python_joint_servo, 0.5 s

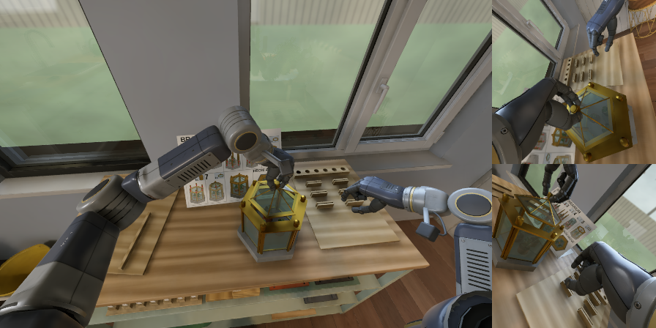R joints 92 42 -53 106 85 -86 -41, 422 -350 203, 28 21 -94, 76 54 35, 13, tips 15 27 124, 15 66 125, 7 43 74, -10 40 66, -21 40 59. L joints 3 80 -62 86 66 -81 17, 461 -129 269, 0 0 -100, -52 86 0, 12, tips 15 -31 124, 24 -58 125, 6 -59 125, -10 -43 56, -22 -42 51. Torso joints 581. Base. Camera 118 -10 650, 75 -7 -66, -9 -100 0
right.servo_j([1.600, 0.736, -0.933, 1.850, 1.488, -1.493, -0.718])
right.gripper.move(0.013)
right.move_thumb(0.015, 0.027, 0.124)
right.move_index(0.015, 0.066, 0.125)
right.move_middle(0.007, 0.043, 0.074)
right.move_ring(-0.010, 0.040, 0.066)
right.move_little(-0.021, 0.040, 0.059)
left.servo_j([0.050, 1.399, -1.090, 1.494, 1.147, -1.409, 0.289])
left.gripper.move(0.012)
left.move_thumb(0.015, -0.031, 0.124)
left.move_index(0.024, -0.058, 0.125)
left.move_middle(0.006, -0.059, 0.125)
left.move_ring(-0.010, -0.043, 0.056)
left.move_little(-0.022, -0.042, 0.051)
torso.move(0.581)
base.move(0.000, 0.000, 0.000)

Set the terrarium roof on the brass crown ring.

right.move_ring(-0.010, 0.040, 0.065)
left.servo_j([0.055, 1.399, -1.087, 1.499, 1.149, -1.412, 0.287])
left.gripper.move(0.000)
left.move_thumb(0.015, -0.042, 0.121)
left.move_index(0.023, -0.055, 0.124)
left.move_middle(0.006, -0.053, 0.122)
left.move_little(-0.021, -0.042, 0.051)
